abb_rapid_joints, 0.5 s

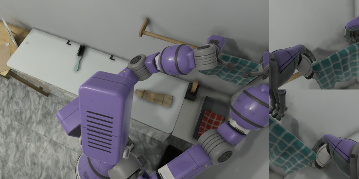R joints 113 9 -31 41 42 -76 -15, 730 -131 1297, 29 -4 -96, 86 46 24, 38, tips 15 20 124, 21 73 125, 4 73 125, -13 74 122. L joints 110 5 -49 72 23 -105 67, 644 30 1298, 31 -7 -95, -85 -46 -24, 37, tips 15 -21 124, 21 -73 125, 4 -73 125, -13 -74 122. Torso joints 485. Base. Camera 150 -109 1965, 16 33 -93, 78 -62 -8
T_ROB_R: MoveAbsJ [112.9,9.4,-30.8,40.6,41.9,-76.1,-14.7], vmax, fine, tool0;
T_ROB_R: g_MoveTo 37.5;
T_ROB_R: Set_thumb [14.9,20.4,124.1];
T_ROB_R: Set_index [20.8,73.3,125.1];
T_ROB_R: Set_middle [4.4,72.6,125.1];
T_ROB_R: Set_ring [-12.6,73.6,121.8];
T_ROB_L: MoveAbsJ [110.1,5.3,-49.5,72.0,23.1,-105.0,67.2], vmax, fine, tool0;
T_ROB_L: g_MoveTo 37.4;
T_ROB_L: Set_thumb [15.1,-20.5,124.0];
T_ROB_L: Set_index [20.7,-73.1,125.0];
T_ROB_L: Set_middle [3.8,-72.7,125.0];
T_ROB_L: Set_ring [-12.7,-73.6,121.5];
Set_torso [484.6];
Set_base [0.0,0.0,0.0];

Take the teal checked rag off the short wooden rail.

T_ROB_R: g_MoveTo 26.1;
T_ROB_R: Set_thumb [15.0,26.4,124.1];
T_ROB_R: Set_index [20.8,67.4,125.1];
T_ROB_R: Set_middle [4.4,64.9,125.2];
T_ROB_R: Set_ring [-12.6,64.1,121.9];
T_ROB_L: MoveAbsJ [110.1,5.3,-49.4,72.0,23.1,-105.0,67.2], vmax, fine, tool0;
T_ROB_L: g_MoveTo 27.7;
T_ROB_L: Set_thumb [15.2,-25.7,124.0];
T_ROB_L: Set_index [20.7,-67.6,125.0];
T_ROB_L: Set_middle [3.8,-66.8,125.0];
T_ROB_L: Set_ring [-12.6,-65.9,121.5];
